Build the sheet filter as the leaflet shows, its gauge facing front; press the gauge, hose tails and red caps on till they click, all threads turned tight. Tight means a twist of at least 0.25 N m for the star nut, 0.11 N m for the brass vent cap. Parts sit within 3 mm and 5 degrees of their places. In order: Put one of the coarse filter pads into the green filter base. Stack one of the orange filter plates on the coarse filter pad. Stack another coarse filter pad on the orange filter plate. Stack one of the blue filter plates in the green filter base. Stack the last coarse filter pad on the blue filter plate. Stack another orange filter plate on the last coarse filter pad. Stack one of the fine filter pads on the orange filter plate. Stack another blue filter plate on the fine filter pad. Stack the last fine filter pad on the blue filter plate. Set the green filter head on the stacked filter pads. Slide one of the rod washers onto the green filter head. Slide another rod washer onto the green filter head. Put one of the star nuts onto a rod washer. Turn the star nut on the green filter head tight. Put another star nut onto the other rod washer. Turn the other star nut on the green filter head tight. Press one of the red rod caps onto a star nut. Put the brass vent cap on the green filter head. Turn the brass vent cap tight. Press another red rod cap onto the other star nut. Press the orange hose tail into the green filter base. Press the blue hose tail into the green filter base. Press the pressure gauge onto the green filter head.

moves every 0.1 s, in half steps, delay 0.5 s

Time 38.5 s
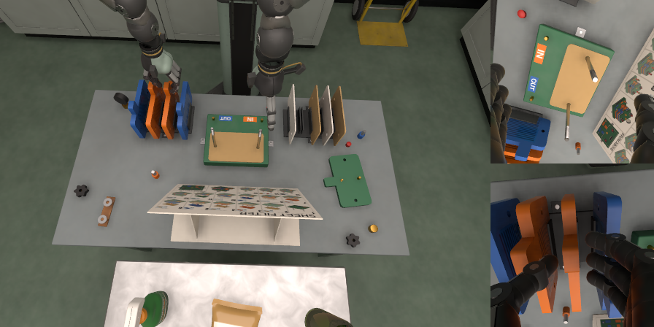C568 R438687396500600501600500499028t500476645i523522646m500522646r477522646e377584423 L517662361499600500523500403126t500575645i523426647m500426647r477426647e575557397

R502498502
Rt500502500i500499500m500499500r500499500
Rt500504500i500496500m500496500r500496500
Rt500504500
Rt500504500i500496500m500496500r500496500
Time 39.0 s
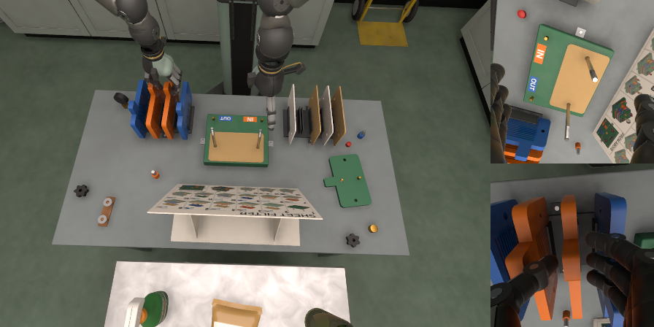C568 R438689396500600501600500498028t500476645i523522646m500522646r477522646e378584423 L517662361499600500523500403126t500575645i523426647m500426647r477426647e574556397

Rt500504500i500496500m500496500r500496500
Rt500504500i500496500m500496500r500496500
Rt500504500i500496500m500496500r500496500
Rt500504500i500496500m500496500r500496500
Rt500502500i500496500m500496500r500496500
Rt500499500i500496500m500501500r500496500
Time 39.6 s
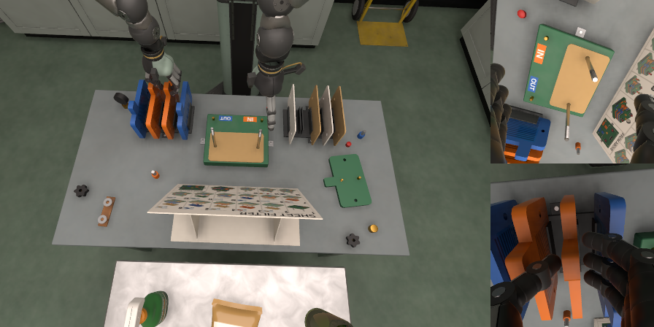C568 R438689396500600501600500498021t500480645i523518646m500519646r477518646e378584423 L517662361499600500523500403126t500575645i523426647m500426647r477426647e574556397

Ri500496500r500495500
Ri500496500r500495500
Ri500496500r500495500
Ri500496500r500495500
Ri500495500
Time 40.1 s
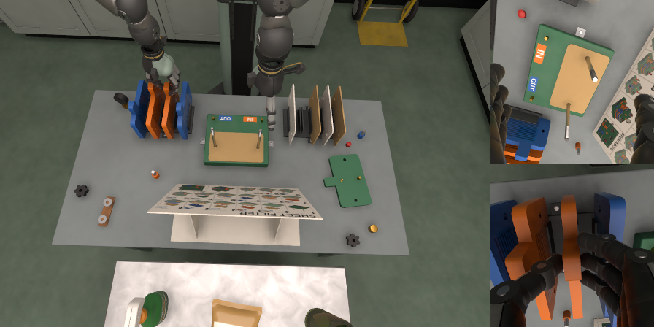C568 R438689396500600501600500498013t500484645i523513646m500515647r477513646e378584423 L517662361499600500523500403126t500575645i523426647m500426647r477426647e574556397

Rt500507497i500498499m500497499r500497498
Rt500517493i500494496m500492497r500493496
Rm500492497
R502494502t500515494i500495497m500491497r500494497 L500498504500498502500
R502474502t500516493i500496499m500486495r500495498 L496498508504488508500
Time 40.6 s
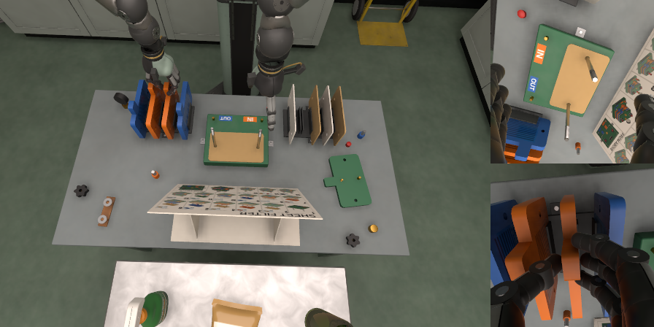C568 R438689396500600501600500498016t500482645i523508647m500516646r477507647e378584423 L517662361499600500523500403126t500575645i523426647m500426647r477426647e574556397

R502452502t500518491i500496499m500483494r500495498 L491500513511480513500
R502438502t500520488i500496498m500480491r500495497 L491498515515476517500
R504428502t500521487m500478490r500495497e500460506 L489498515515474519500
R504412502t500523485i500497498m500476489r500494497e504432508 L487498515515474519500
R502400502t500524485m500474488r500494497e507412514 L487498515515474519500
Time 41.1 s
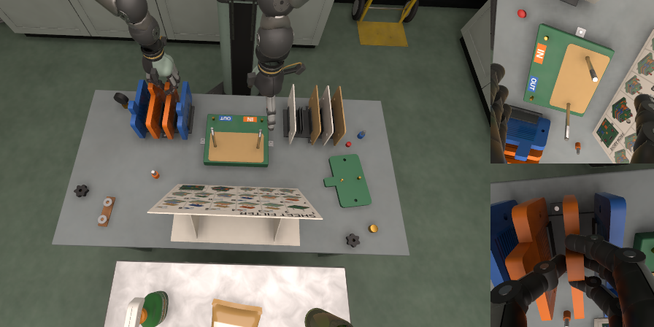C568 R438689396500600501600500498011t500488643i523502643m500517646r477501644e378584423 L517662361499600500524500403126t500575645i523426647m500426647r477426647e575556397

R500394502t500524485i500497500m500471487r500494498e511408519 L487498515515474519500
R504396502500500500500t500522487m500469486r500496499e507422524 L487498517515474517500
R512408501498500492500i500499501m500468485e498450530 L485498517515472519500
R522432503497500484500m500466484e488480531 L487500517515474519500
R532466502497500474500e476510531 L485498515515474519500
